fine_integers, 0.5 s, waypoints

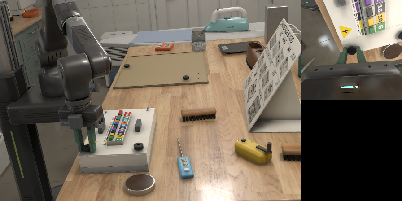R 337 -598 937, 0 0 -100, 98 -21 0, 26. Base. Camera 652 -1546 1460, -12 92 -38, 99 9 -10
33712,-59764,93665,-24448,-19719,-13,2588,0,0,0

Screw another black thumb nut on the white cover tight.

33693,-59775,93714,-31035,-4789,-8,2022,-2,11,1
